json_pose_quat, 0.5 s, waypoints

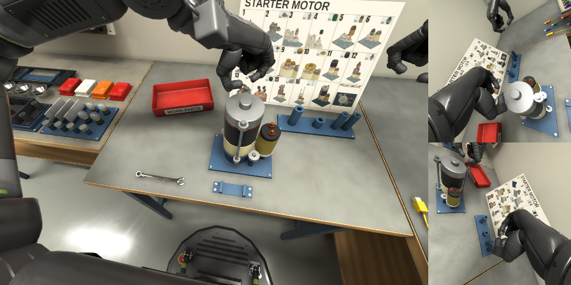R 460 -280 1062, 0 0 -100, 66 75 0, 8, tips 17 30 106, 18 64 108, 6 43 74, -10 41 66, -21 39 60. L 425 5 1043, 7 -10 -99, -55 83 -12, 8, tips 18 -30 106, 18 -63 108, 6 -43 74, -10 -41 66, -21 -39 60. Base. Camera 139 13 1266, 53 12 -84, 17 -98 -3
{"right": {"position": [0.460, -0.280, 1.062], "rotation": [0.000, -0.351, -0.936, 0.000], "gripper": 0.008, "thumb": [0.017, 0.030, 0.106], "index": [0.018, 0.064, 0.108], "middle": [0.006, 0.043, 0.074], "ring": [-0.010, 0.041, 0.066], "little": [-0.021, 0.039, 0.060]}, "left": {"position": [0.425, 0.005, 1.043], "rotation": [0.019, -0.290, 0.955, -0.057], "gripper": 0.008, "thumb": [0.018, -0.030, 0.106], "index": [0.018, -0.063, 0.108], "middle": [0.006, -0.043, 0.074], "ring": [-0.010, -0.041, 0.066], "little": [-0.021, -0.039, 0.060]}, "base": [0.000, 0.000, 0.000]}

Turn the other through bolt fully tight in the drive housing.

{"right": {"position": [0.461, -0.281, 1.062], "gripper": 0.009, "index": [0.018, 0.063, 0.108], "middle": [0.006, 0.044, 0.074], "little": [-0.022, 0.039, 0.059]}, "left": {"position": [0.441, 0.007, 1.035], "rotation": [0.031, -0.452, 0.890, -0.053], "index": [0.017, -0.064, 0.107], "middle": [0.006, -0.044, 0.075], "ring": [-0.010, -0.041, 0.067]}}
